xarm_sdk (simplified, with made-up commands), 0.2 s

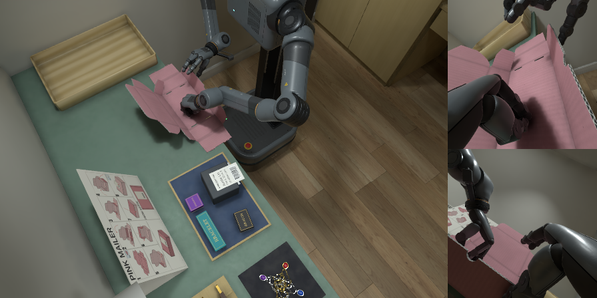R 347 -80 867, 83 23 -51, 49 14 86, 94, tips 18 -5 124, 29 105 124, 6 107 125, -13 40 66. L 429 45 798, 1 -1 -100, -40 91 -2, 0, tips 14 -39 120, 24 -48 124, 6 -51 124, -13 -52 121. Base. Camera 778 800 2063, -25 -37 -90, -82 57 -1
right.set_servo_cartesian([346.8, -80.1, 867.2, 120.8, -0.2, 105.6])
right.set_gripper_position(832)
right.move_thumb(18.2, -4.7, 124.1)
right.move_index(28.9, 104.8, 123.9)
right.move_middle(5.6, 106.7, 124.7)
right.move_ring(-13.1, 40.1, 66.4)
left.set_servo_cartesian([428.5, 45.0, 797.7, -179.0, 0.5, -156.1])
left.set_gripper_position(0)
left.move_thumb(13.8, -39.0, 119.7)
left.move_index(23.5, -47.6, 124.0)
left.move_middle(5.6, -50.8, 123.8)
left.move_ring(-13.0, -51.6, 120.5)
base.move(0.0, 0.0, 0.0)

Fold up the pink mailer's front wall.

right.set_servo_cartesian([345.7, -119.8, 857.8, 121.9, -0.1, 108.1])
right.set_gripper_position(850)
right.move_thumb(17.2, -11.7, 122.1)
right.move_index(29.0, 106.5, 123.7)
right.move_middle(5.6, 106.8, 124.7)
right.move_ring(-13.1, 39.6, 66.6)
left.set_servo_cartesian([425.6, 49.3, 785.6, -179.8, -0.3, -155.5])
left.move_thumb(15.0, -39.1, 120.1)
left.move_index(24.5, -54.4, 125.9)
left.move_middle(5.6, -51.8, 124.9)
left.move_ring(-12.7, -51.7, 120.3)
base.move(-0.1, 0.0, 0.0)
